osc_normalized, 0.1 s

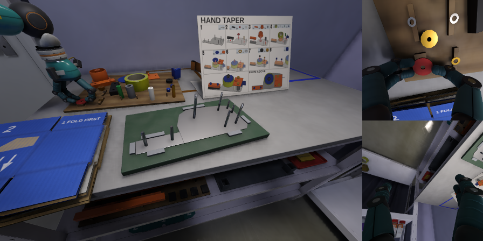R 344 -250 275, 32 -12 -94, 35 94 0, 126, tips 0 -75 146, 12 74 147, -12 74 147. L 357 551 16, 0 -1 -100, 42 -91 1, 30, tips 0 25 129, 12 -22 130, -12 -23 130. Base. Head 28 40. Camera 183 40 254, 68 36 -64, 47 -88 0

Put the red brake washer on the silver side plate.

[0.000, 0.000, 0.000, 0.000, 0.000, 0.000, -1.00, 0.000, 0.000, 0.000, 0.000, 0.000, 0.000, 0.000, 0.000, 0.000, 0.000, 0.000, 0.018, 0.000, 0.000, 0.000, 0.76, 0.000, 0.000, 0.000, 0.000, 0.000, 0.000, 0.000, 0.000, 0.000, 0.000, 0.000, 0.000, 0.000, 0.000]
